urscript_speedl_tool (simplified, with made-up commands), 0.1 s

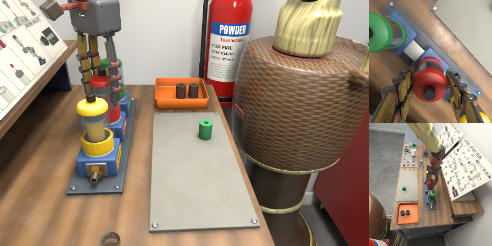R -162 255 538, 0 100 0, 79 0 -62, 56. Camera 1242, 2 53 85, 100 -3 0

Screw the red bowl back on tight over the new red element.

speedl(in_tool([0.000, -0.001, 0.000, 0.00, 0.02, -0.20]), a=5)
rq_move(125)
